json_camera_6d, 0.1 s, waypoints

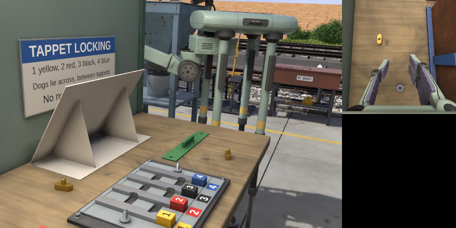R -497 -133 1392, -29 95 -10, -89 -23 39, 48. Base. Camera 453, 5 -96 -28
{"arm": {"position": [-0.497, -0.133, 1.392], "rotation": [-0.348, -0.203, -0.915, -0.892, -0.227, 0.390], "gripper": 0.048}, "base": [0.000, 0.000, 0.000]}

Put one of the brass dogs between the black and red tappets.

{"arm": {"position": [-0.493, -0.096, 1.345], "rotation": [-0.331, -0.305, -0.893, -0.892, -0.207, 0.402], "gripper": 0.048}, "base": [0.000, 0.000, 0.000]}
